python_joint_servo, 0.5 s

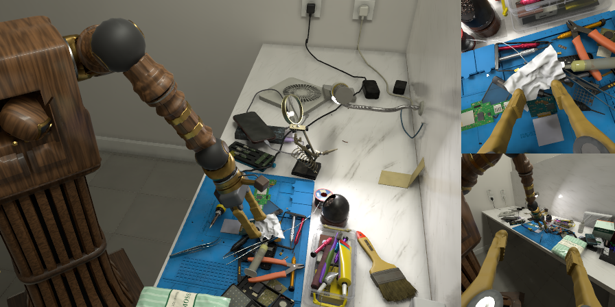R joints 130 24 5 110 -113 71 -141, 427 -106 977, 2 99 -11, 96 -5 -27, 100. L joints 118 -9 -27 112 147 -18 78, 476 409 780, 37 31 -87, 69 -72 4, 46. Torso joints 327. Camera 1059 -8 1499, -69 42 -58, 53 85 -2
right.servo_j([2.276, 0.416, 0.087, 1.925, -1.969, 1.245, -2.463])
right.gripper.move(0.100)
left.servo_j([2.063, -0.157, -0.472, 1.951, 2.566, -0.309, 1.369])
left.gripper.move(0.046)
torso.move(0.327)

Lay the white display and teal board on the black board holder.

left.servo_j([1.942, -0.341, -0.620, 2.038, 2.770, -0.581, 1.293])
left.gripper.move(0.043)
